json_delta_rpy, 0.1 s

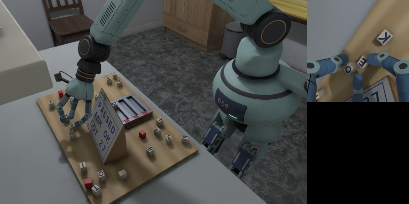R 597 -230 865, 50 4 -86, -86 -8 -50, 35, tips 0 -26 146, 22 13 147, -23 13 147. Base. Camera 723 435 1429, -45 -64 -62, -82 58 0

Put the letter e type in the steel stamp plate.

{"arm": {"position": {"x": 3.5, "y": 0.5, "z": -2.5}, "rotation": {"roll": 0.0, "pitch": 0.0, "yaw": -0.5}}}
